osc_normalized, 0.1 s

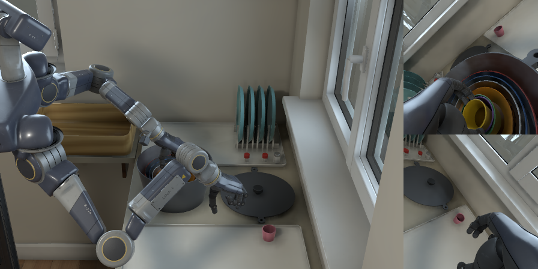R 573 -259 192, 0 0 -100, 99 17 0, 54, tips 15 12 124, 24 81 125, 6 81 125, -10 40 66, -22 39 59. L 497 82 110, 2 1 -100, -96 26 -2, 52, tips 15 -12 124, 24 -78 125, 6 -78 125, -10 -42 56, -22 -42 51. Base. Camera 167 -1486 1206, 22 83 -51, 97 -26 1

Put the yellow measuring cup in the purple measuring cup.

[0.000, 0.000, 0.000, 0.000, 0.000, 0.000, -0.13, 0.000, 0.000, 0.000, 0.000, 0.000, 0.000, 0.000, 0.000, 0.000, 0.000, 0.000, 0.000, 0.000, 0.000, 0.000, 0.000, 0.000, 0.000, 0.000, 0.000, 0.000, 0.23, 0.007, 0.022, 0.003, 0.006, -0.018, -0.001, 0.000, -0.012, 0.004, 0.000, 0.000, 0.000, 0.000, 0.000, 0.000, 0.000, 0.000, 0.000]
